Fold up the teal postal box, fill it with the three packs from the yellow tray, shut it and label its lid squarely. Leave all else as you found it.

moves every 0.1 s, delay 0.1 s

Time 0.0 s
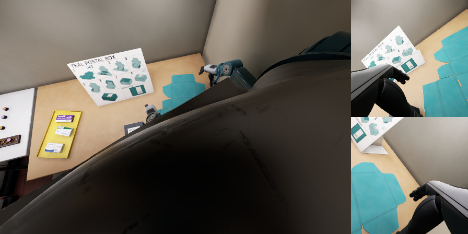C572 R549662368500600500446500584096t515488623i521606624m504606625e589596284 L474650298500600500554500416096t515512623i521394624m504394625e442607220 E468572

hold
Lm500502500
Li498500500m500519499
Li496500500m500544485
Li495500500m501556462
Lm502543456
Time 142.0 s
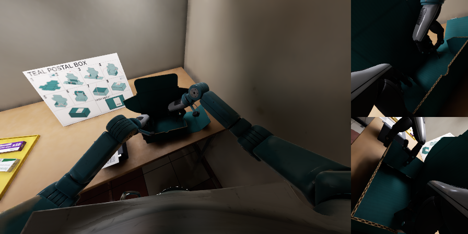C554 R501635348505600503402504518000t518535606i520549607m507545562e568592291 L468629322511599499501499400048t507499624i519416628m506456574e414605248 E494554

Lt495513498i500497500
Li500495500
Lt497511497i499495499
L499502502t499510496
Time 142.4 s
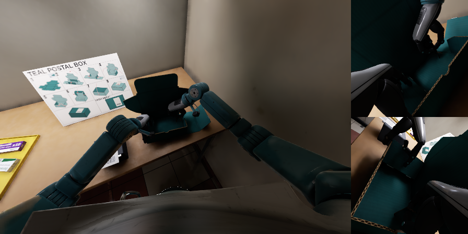C554 R501635347505600503402504518000t518535606i520549607m507545562e568592291 L467629322511599499501499400062t503511622i520412628m506456574e414605248 E494554

Lt500505498i498499499
Lt500502500i497502500
Li497506501
Li498508501
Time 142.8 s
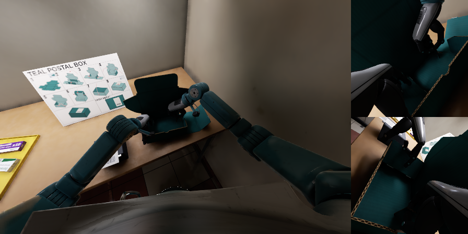C554 R501635347505600503402504518000t518535606i520549607m507545562e568592291 L467629322511599499501499400067t503516620i518412627m506456574e414605248 E494554

Li499510501
Li501510500
Li502508500
Li503503500
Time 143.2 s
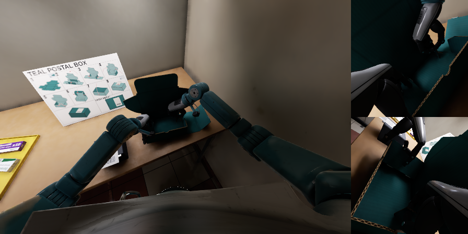C554 R501635347505600503402504518000t518535606i520549607m507545562e568592291 L467629322511599499501499400062t503515620i519421628m506456574e414605248 E494554

Li503497500
L499501501499505502500i502490499e493495505
L497501501498511504500i499485498
L496500502497515505500i496484497
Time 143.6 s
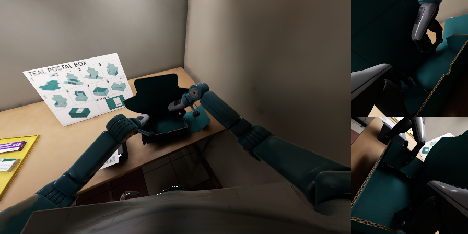C554 R501635348505600503402504518000t518535606i520550607m507545562e568592291 L467629322507600497493498400066t503516620i522412627m506456574e412603250 E494554

L497500502497517505500i493489498
L497500502497517505500i492499499
L496501502497517505500i495512502
L495501503499517503500i498514502
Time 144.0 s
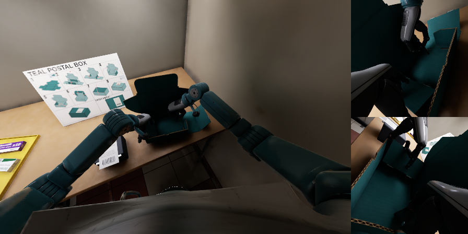C554 R501635347505600503402504518000t518535606i520550607m507545562e568592291 L465629322498600493466492406070t503516620i513406626m506456574e407599255 E494554

L494501503500518501500
L494502503500518500500
L494502503500518499500
L494502504501518499500
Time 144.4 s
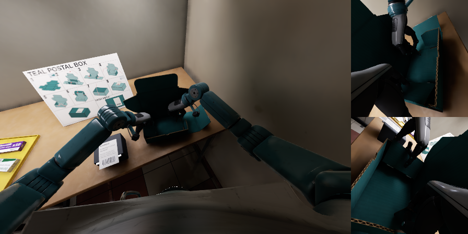C554 R501635347505600503402504518000t518535606i520550607m507545562e568592291 L463629323496600495445493417067t503515620i513411627m506456574e402595256 E494554

L493502504501517499500
L493503504500517499500
L494503505500518499500
L494503506500518498500
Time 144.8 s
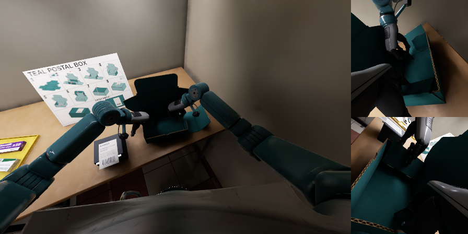C554 R501635348505600503402504518000t518535606i520549607m507545562e568592291 L461629325497600498423496437066t503515620i514412627m506457573e398591258 E494554

L495504506500518498500
L495504506501518498500i500503500
L495504506501518499500
L495504506500517499500i500502500
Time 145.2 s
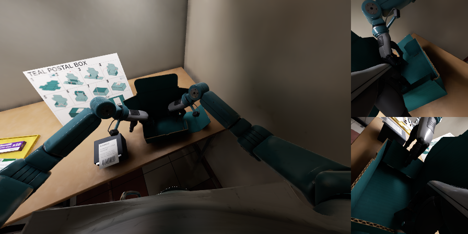C554 R501635348505600503402504518000t518535606i520549607m507545562e568592291 L460629328499600500409499459066t503515620i514413627m506457572e397588261 E494554

L495504506500516499500
L496504505500511499500
hold
hold
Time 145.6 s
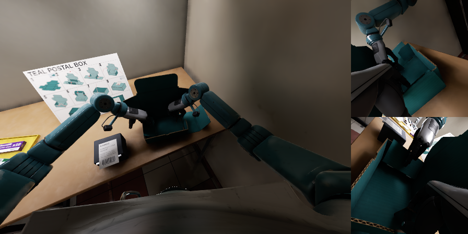C554 R501635348505600503402504518000t518535606i520549607m507545562e568592291 L459629329501600501404501471066t503515620i514413627m506457572e398587264 E494554

Lt501489503i503500499
Lt504478504i506496499
Lt506467505i507496499
Lt506464502i505498499
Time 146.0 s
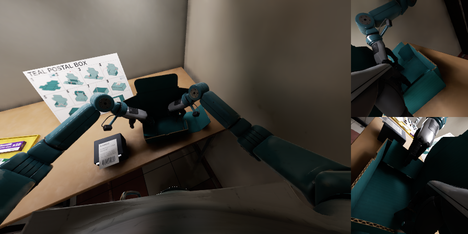C554 R501635348505600503402504518000t518535606i520549607m507545562e568592291 L459629329500600501404501471048t506496624i519409626m506457572e398587264 E494554

Lt506464498i503510500
Lt506467495i502520500
Lt505475494i502521499
Lt503485496i501521498
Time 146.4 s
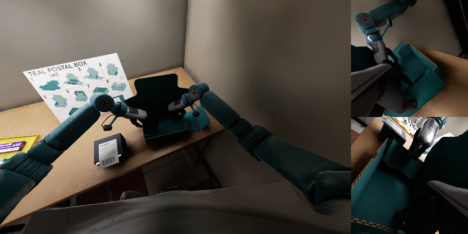C554 R501635348505600503402504518000t518535606i520549607m507545562e568592291 L459629329501600501404501471008t513460623i523416626m506457573e398587264 E494554

Lt504481493i500521497
Lt506473488
Lt507471487
Lt507471487
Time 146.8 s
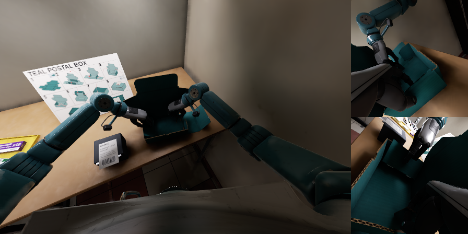C554 R501635348505600503402504518000t518535606i520550607m507545562e568592291 L458629329501600501404501471005t514457623i524417626m506456573e398587264 E494554

Lt504485494i495513499
L502505500499501499500t503487494i493522497m500500498
L504505500500501497500t504474485i495537491m500500497
L504505501500501496500t506468480i498541488m500500497
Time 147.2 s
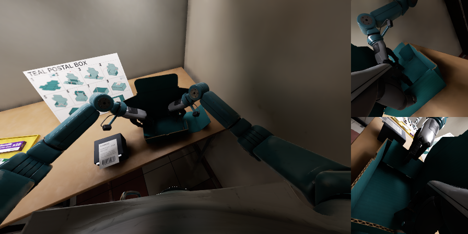C554 R501635348505600504402504519000t518535606i520549607m507545562e569592291 L459629329504600502404504472005t513459624i518421626m506456571e398587264 E494554

L504506502500501496500t507463478i501539488m500500497
L505506503501501496500t508461477i503536488m500500497
L506506503501500496500t508462478i506533489m500500497
L506506503500500498500i506534488m500500497
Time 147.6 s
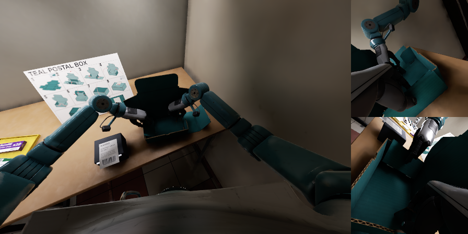C554 R502635348505600504402505519000t518535606i520550607m507545562e569592291 L460629330510599503404511473005t513460624i517426625m506456568e398588263 E494554

hold
R502514498 Lm500500497
hold
L506507502500500498500
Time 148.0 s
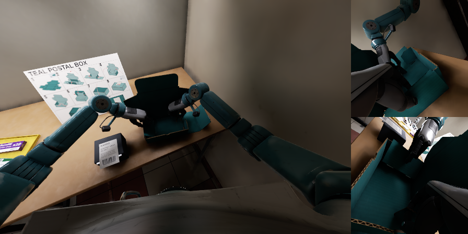C554 R502635348505600504402504519000t518535606i520550607m507545562e569592291 L460629330510599503404510473005t514461624i516427625m506456564e398588263 E494554

L505507502501501493500m500499498
L503508501503501487500
L502509501503500484500
L503509501503500484500
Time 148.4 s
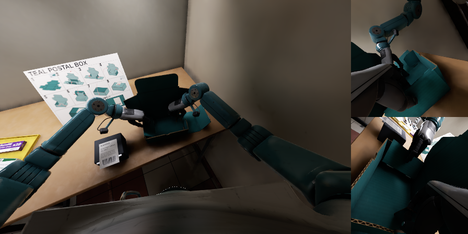C554 R502635348505600504402504519000t518535606i520550607m507545562e569592291 L459629330525597507407526475004t514460624i515428624m506455563e397590258 E494554

L503511501503500486500
L504513501503500487500
L505515501502500491500
L507517502
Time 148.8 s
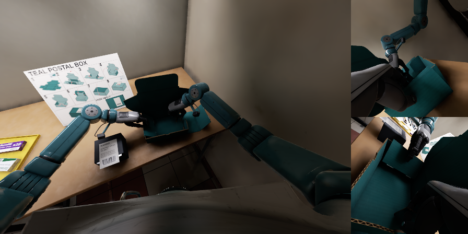C554 R502635348505600504402505519000t518535606i520550607m507545562e569592291 L459630330541590512413543476001t514456622i515425625m506455563e398594254 E494554

L508517502499500498500t506466481
L509518502
hold
hold
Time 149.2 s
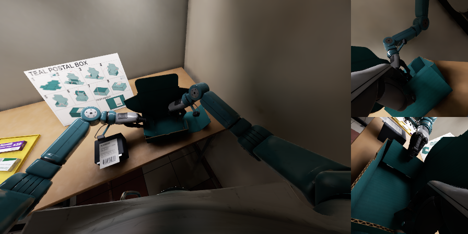C554 R502635348505600504402505519000t518535606i520550607m507545562e569592292 L458630330543589513414545477000t515454621i516423625m506455563e399594254 E494554

hold
L510516502497500505500
L509515502496500509500
L510516502496500510500
L510517502496500510500
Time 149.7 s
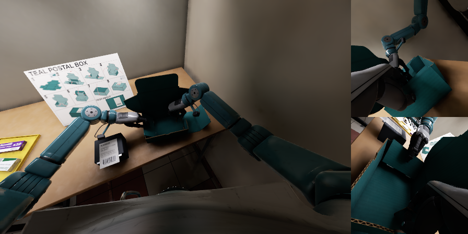C554 R502635348505600504402505519000t518535606i520550607m507545562e569592292 L458630330536593511410537476000t515454622i516423625m506455563e398593255 E494554

L510518502496500511500
L510519502495500511500
L509520502495500509500
R501515498 L508521502496500508500
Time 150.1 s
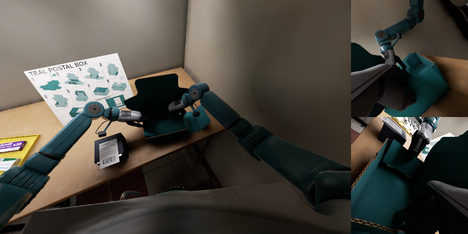C554 R502635348505600504402505518000t518536606i520549607m507545563e569592292 L459630330525597508407526475002t515457623i516425624m506455563e397591259 E494554

hold
hold
hold
L501519500498500502500t504470484i503527493
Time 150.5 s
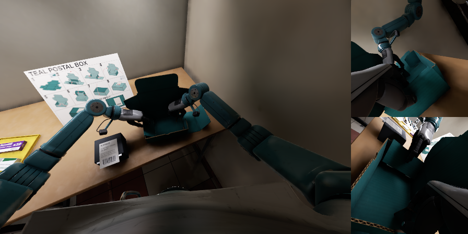C554 R502635348505600504402504519000t518535606i520550607m507545562e569592292 L459629330523597508406524475002t515457623i516426624m506455563e397590259 E494554

L496517498498500501500t503477490i502519497
L496515499498500500500t503482492i502515498
L498514499t502486494i501514498
L499515499t502489496i501513499
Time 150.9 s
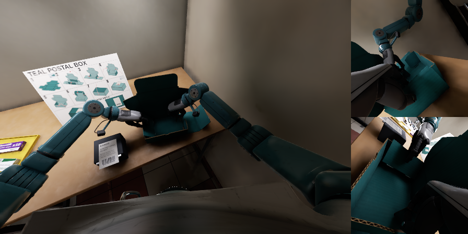C554 R501635348505600504402504518000t518536606i520550607m507545562e568592291 L457630329525596508407526475001t515454622i515421624m506455563e396590257 E494554

L500518499t502491497i501512499
L500520500t502493497i501511499
L500521500497500504500t502494498i501511500
L500522499497500505500
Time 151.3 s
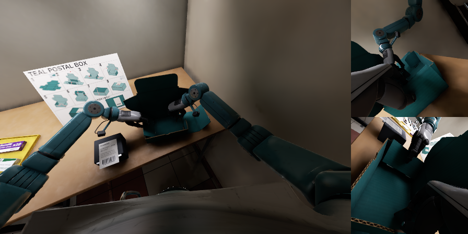C554 R501635348505600504402504518000t518536606i520550607m507545562e568592292 L457630330525596508407526475002t515454622i515419624m506455562e396590258 E494554

L500523499497500506500t501495499i500511500
hold
Lt501495498
Li501511500
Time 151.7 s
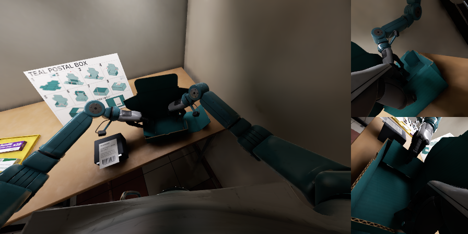C554 R501635348505600504402504518000t518536606i520550607m507545562e568592292 L457630330523597509406525475003t516455623i515419625m506455561e396590258 E494554

hold
hold
L500524499
L500526499
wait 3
L498526498496500501500
L497525498497500498500
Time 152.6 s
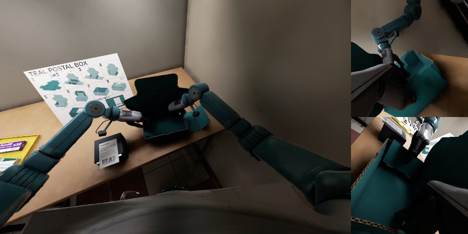C554 R501635348505600504402504518000t518536606i520550607m507545562e568592292 L457630330524596510407526476004t516455623i515419625m506455561e396591258 E494554

hold
hold
hold
L500519499495499505500t500496499i500509499
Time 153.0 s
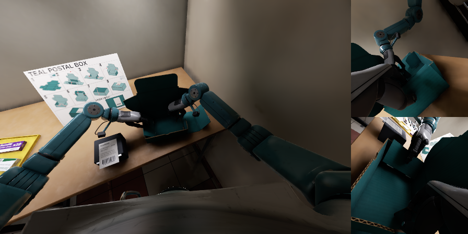C554 R501635348505600504402504518000t518536606i520550607m507545562e568592292 L457630330527596510407529476004t516455622i515419625m506454562e396591257 E494554

L500514499495499506500t500497499i500508499
L500511499
L500510499497500502500i500507500
L500513499497500501500t501498500
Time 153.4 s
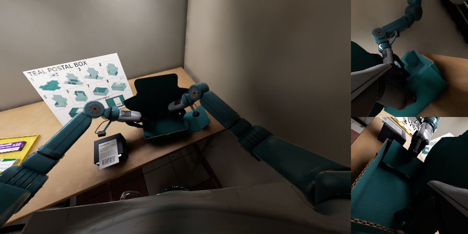C554 R501635348505600504402504518000t518535606i520550607m507545562e568592291 L457630329524597508407526475004t515455623i515418625m506455562e396590257 E494554

R502514498 L500515499i501507500
L500518499
L500520499497500504500m500500502
L500521499
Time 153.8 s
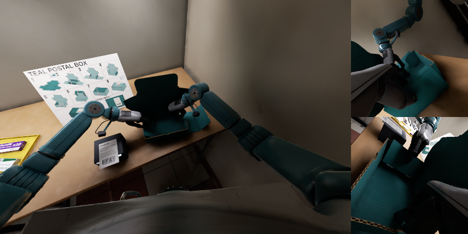C554 R501635348505600504402504518000t518536606i520549607m507545562e568592291 L458630330524597509407526475004t516456623i515419625m506455561e396591258 E494554

L500522499496500505500t500497499i500506500
hold
R500515498
hold
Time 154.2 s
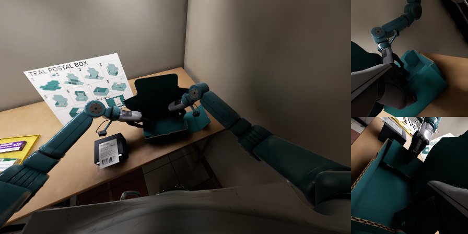C554 R501635348505600504402504518000t518536606i520550607m507545562e568592292 L458630330523597509406524475004t516456623i515419625m506455561e396590258 E494554

R501515498
hold
hold
L499524499
L499526499
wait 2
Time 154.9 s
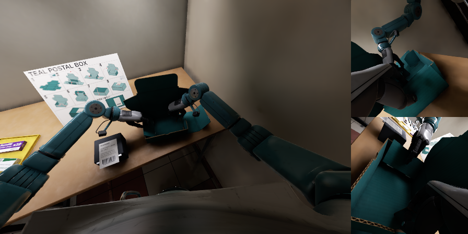C554 R501635348505600504402504518000t518536606i520550607m507545562e568592292 L458630330523597509406525475005t516456623i515419625m506455561e396590258 E494554

hold
L498526498496500501500
L497526498497500498500
hold
hold
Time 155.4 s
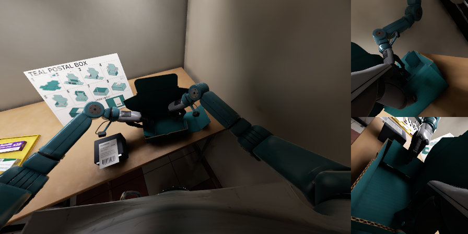C554 R501635348505600504402504518000t518536606i520550607m507545562e568592292 L457630330527596511407529476005t516456623i515419625m506454562e396591257 E494554

hold
L499519499494500505500t501494497i501510499m500501503
L500514499494500506500t501489495i501515498m500501502e500497506
L500511499i501516498
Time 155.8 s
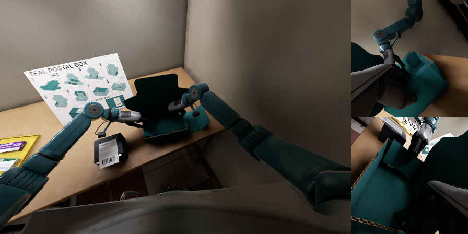C554 R501635348505600504402504518000t518536606i520550607m507545562e568592291 L457630330524597509407526475003t516455623i515419625m506455562e396590257 E494554

L500510499497500501500m500500501
L500512499
R501514498 L500515499
L500518499497500503500t501489496
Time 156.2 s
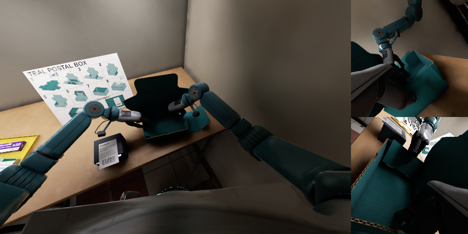C554 R501635348505600504402504518000t518536606i520550607m507545562e568592291 L458630329525596509407526475003t515455623i515420625m506455562e396590257 E494554

L500520499497500504500m500500501
L500521499496500505500
L500522499
hold
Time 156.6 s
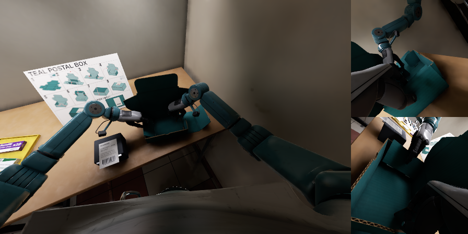C554 R501635348505600504402504518000t518536606i520550607m507545562e568592292 L458630330523597509406524475003t515455623i515421625m506454561e396590258 E494554

hold
hold
L499524498
L498526498
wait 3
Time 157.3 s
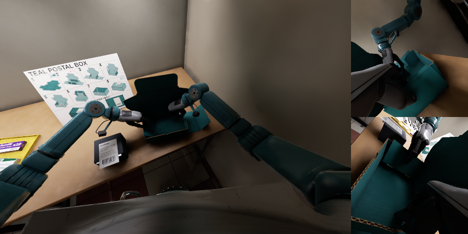C554 R501635348505600504402504518000t518536606i520550607m507545562e568592292 L457630330523597509406525475003t516456623i515421625m506454561e396590258 E494554

L498526498496500501500
L498526498497500499500
L498526498497500499500
hold
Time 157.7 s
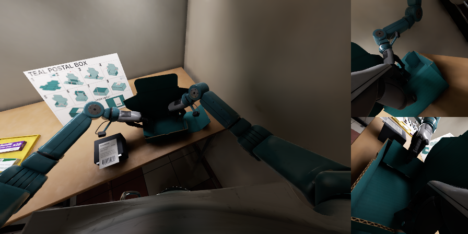C554 R501635348505600504402504518000t518536606i520550607m507545562e568592292 L457630330527596511407529476003t516455623i515421625m506454562e396591257 E494554

hold
L499513499496500501500t501490496i501513499
L499502499496500498500t501492497i501511499
L499500500499500492500t501493497i501510499
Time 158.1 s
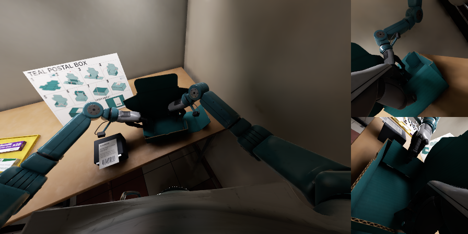C554 R501635347505600503402504518000t518535606i520550607m507545562e568592291 L457630329530595509408531476003t515455623i515420625m506454563e396590256 E494554

R502514498 L498501499502500486500t501494498
R502513498 L497502499503500483500i501509499
L497504500503500484500t501492498i501509499
L498506500502500490500
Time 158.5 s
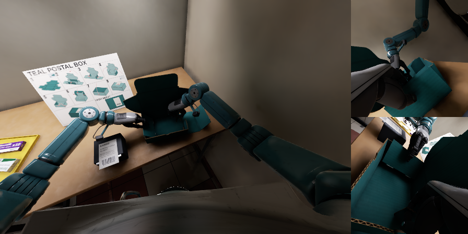C554 R501635347505600503402504518000t518535606i520550607m507545562e569592291 L457630329549586513417550478002t515455623i515421625m506455563e398595252 E494554

L499508501
L500511501t501494498
L501514501
R501514498 L501513500t501497499
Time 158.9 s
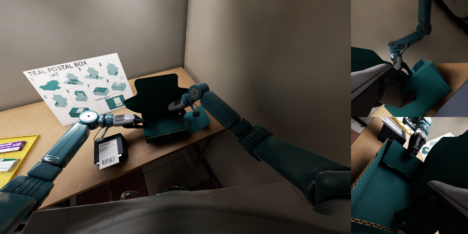C554 R501635348505600504402505519000t518536606i520550607m507545562e569592291 L457631329552584514419554478000t515452622i516419625m506455563e400596252 E494554

Lt500497499
hold
hold
L501515500
L501519499
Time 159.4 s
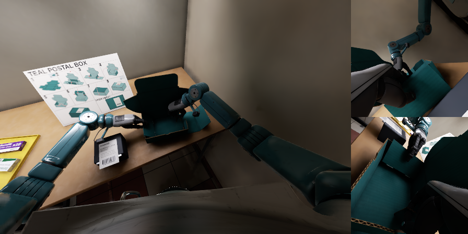C554 R501635348505600504402504519000t518536606i520550607m507545562e568592291 L457631329553584515419555479000t515451622i516418625m506455563e400596252 E494554

L501520499498500504500
L502518500497500507500
L503517500496500510500
L503517500495500512500
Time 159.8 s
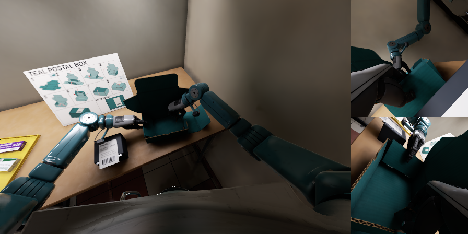C554 R501635348505600504402504519000t518536606i520550607m507545562e568592291 L456633329551585515418553478000t515449621i515414625m506455562e399596252 E494554

L504519500494500513500
L504521500494501514500
L504522500494501514500
L504522500494501515500
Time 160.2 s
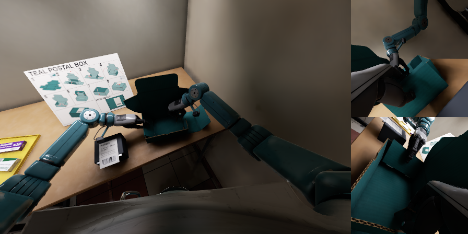C554 R502635348505600504402504519000t518536606i520550607m507545562e569592292 L456632330539591513412541476000t515449622i515413625m506457559e397593254 E494554

L505523499493500515500
L505524499493500514500
L504525499494501512500
R501515498 L500502503500500500500
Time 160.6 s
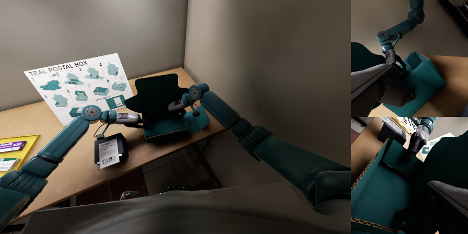C554 R502635348505600504402505519000t518536606i520550607m507545562e569592292 L456632330530595511409532475000t515449622i515413625m507457558e396592255 E494554

hold
hold
L501504503
hold
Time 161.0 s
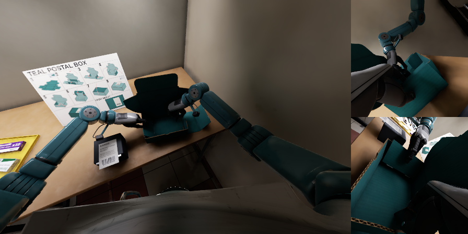C554 R501635348505600504402504519000t518535606i520550607m507545562e569592291 L456631329534593513410536475000t516449622i516414625m506457559e396592253 E494554

L501505503498500503500
L502510502496501506500
L503515501495501509500
L503521501494501510500
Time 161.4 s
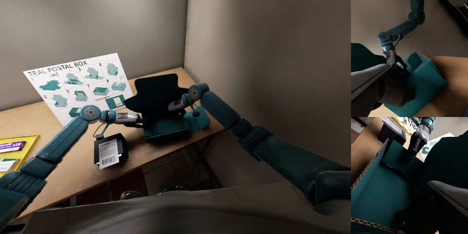C554 R501635348505600504402504519000t518535606i520550607m507545562e569592291 L456631330531594511409533475000t515449622i516414625m506457558e396591255 E494554

L503525500493501510500
L500502503500500500500
hold
hold
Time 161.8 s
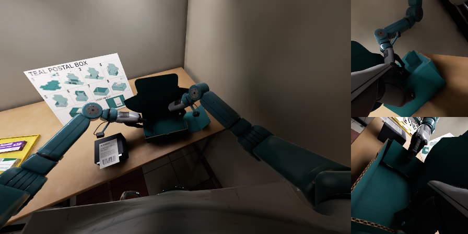C554 R501635347505600504402504518000t518535606i520550607m507545562e568592291 L456631329531594512409533475000t516449622i516416625m506457559e396591254 E494554

hold
hold
hold
L502510502496500505500
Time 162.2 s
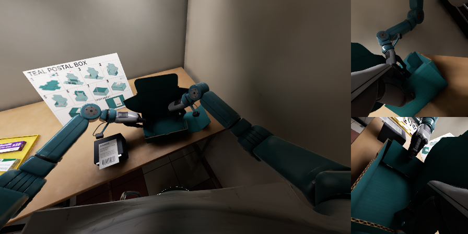C554 R501635348505600504402504519000t518535606i520550607m507545562e569592291 L456631329530595511409532475000t516449622i516416625m506457559e396591255 E494554

L504519500494501509500
L504522499494501509500
hold
hold
